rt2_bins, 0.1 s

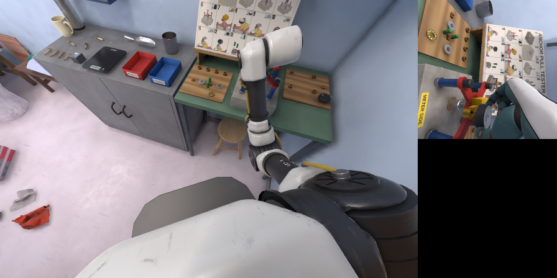R 486 -377 1027, 13 -62 -77, 98 21 0, 23, tips 13 20 124, 14 71 125, 6 45 62, -10 43 56, -22 41 51. Base. Camera 87 -25 1384, 44 -16 -89, -30 -95 2

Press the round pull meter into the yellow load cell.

0 128 128 128 128 128 128 236 128 128 128 128 128 128 128 128 128 128 128 128 128 128 128 128 128 128
